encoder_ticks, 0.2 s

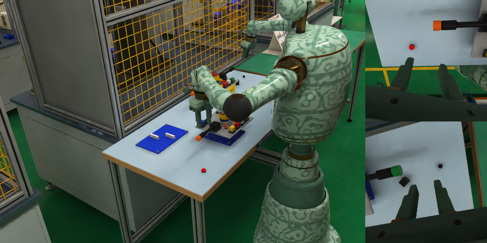R joints 74 82 -76 75 109 -79 31, 456 -620 159, 26 -6 -96, -25 -97 0, 28. L joints 89 74 -84 125 126 -112 59, 369 330 211, 0 0 -100, -48 -88 0, 43. Torso joints 389. Base. Camera -153 1610 990, 38 -79 -49, -91 -40 -7
2885,2976,1183,2906,3291,1147,2399,28,3063,2891,1095,3468,3478,776,2716,43,389,0,0,2048

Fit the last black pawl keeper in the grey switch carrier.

2879,2972,1181,2895,3290,1157,2389,28,3063,2891,1096,3468,3478,776,2715,43,389,0,0,2048
